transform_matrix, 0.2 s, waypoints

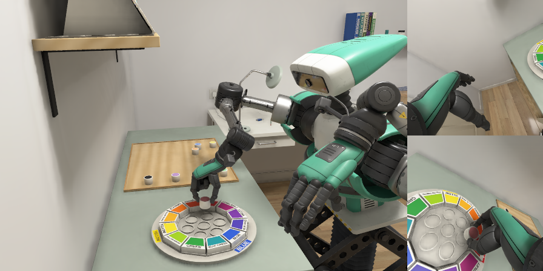R 475 -16 74, 0 0 -100, 94 -34 0, 16, tips 15 26 124, 15 68 125, 6 45 62, -10 43 56, -22 42 51. L 336 387 256, 0 0 -100, -96 -29 0, 96, tips 15 12 123, 21 -106 124, 4 -106 125, -13 -107 122, -28 -104 102. Base. Camera 586 853 570, -12 -94 -32, -99 14 -2
right matrix: 0.340 0.940 0.004 0.475 0.940 -0.340 0.001 -0.016 0.002 0.004 -1.000 0.074; gripper: 0.016; thumb: 0.015 0.026 0.124; index: 0.015 0.068 0.125; middle: 0.006 0.045 0.062; ring: -0.010 0.043 0.056; little: -0.022 0.042 0.051
left matrix: 0.289 -0.957 0.002 0.336 -0.957 -0.290 -0.001 0.387 0.002 -0.001 -1.000 0.256; gripper: 0.096; thumb: 0.015 0.012 0.123; index: 0.021 -0.106 0.124; middle: 0.004 -0.106 0.125; ring: -0.013 -0.107 0.122; little: -0.028 -0.104 0.102
base: 0.000 0.000 0.000

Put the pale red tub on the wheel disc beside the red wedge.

right matrix: 0.335 0.942 0.001 0.473 0.942 -0.335 -0.002 -0.011 -0.001 0.001 -1.000 0.056; gripper: 0.002; thumb: 0.017 0.045 0.119; index: 0.018 0.048 0.119; middle: 0.006 0.044 0.063; ring: -0.010 0.043 0.055; little: -0.021 0.042 0.051
left matrix: 0.290 -0.957 0.002 0.336 -0.957 -0.290 -0.001 0.386 0.001 -0.001 -1.000 0.255
